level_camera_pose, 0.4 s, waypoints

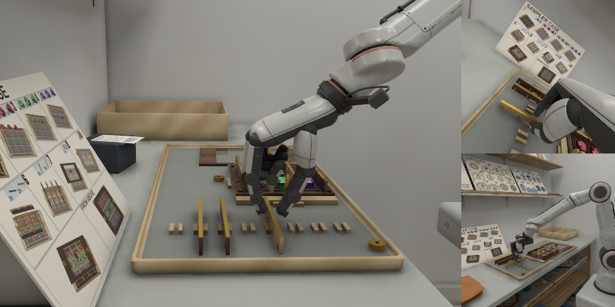R 76 272 777, -9 100 -1, -100 -9 1, 3, tips 21 49 176, 22 84 178, 9 62 105, -14 57 94, -30 56 84. Base. Camera 332, 0 23 97, 100 -2 0
R519568444491600499400491501003t500500500i500500500m500500500r500500500l500500500 B500500500

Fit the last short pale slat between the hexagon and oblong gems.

R519570444491600499400491501004m499500500r500500499l500500499
